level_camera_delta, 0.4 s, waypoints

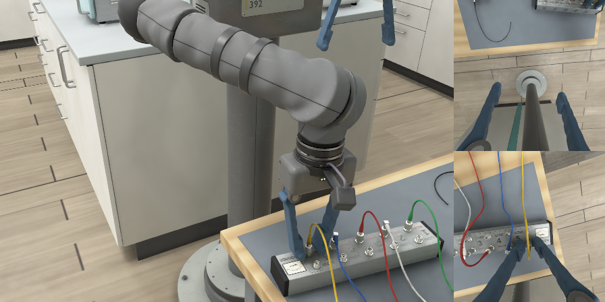R 122 492 532, 0 100 0, -94 0 -33, 20. L 251 284 883, 0 100 0, -98 0 -21, 124. Camera 546, 0 52 86, 100 1 0

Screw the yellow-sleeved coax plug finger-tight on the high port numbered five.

R500500500500406500480
